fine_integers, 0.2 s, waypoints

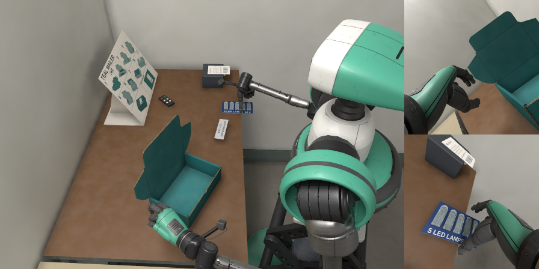R 416 -506 34, -3 0 -100, 18 -98 -1, 96, tips 15 -10 123, 24 104 125, 6 105 126, -10 40 66, -21 39 60. L 450 250 138, 67 -25 -69, -66 23 -72, 39, tips 15 -20 124, 24 -74 125, 7 -74 126, -10 -40 66, -21 -39 60. Base. Camera 107 677 1028, 29 -65 -71, -92 -39 -2
41627,-50636,3419,-31250,-2813,533,9600,1501,-1044,12345,2353,10433,12470,617,10519,12554,-1000,3999,6622,-2150,3888,5977,45015,25036,13846,-14701,20794,-8943,3900,1498,-1991,12439,2371,-7383,12538,659,-7399,12553,-956,-4035,6610,-2149,-3930,5993,0,0,0

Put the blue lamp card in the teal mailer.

40982,-50628,3089,-31095,-4587,720,9600,1495,-1049,12343,2348,10446,12523,611,10540,12547,-1007,3981,6657,-2041,3887,5998,45016,24999,13834,-14700,20791,-8935,3896,1509,-1975,12439,2369,-7387,12536,657,-7404,12549,-958,-4026,6583,-2135,-3930,6004,-3,3,3
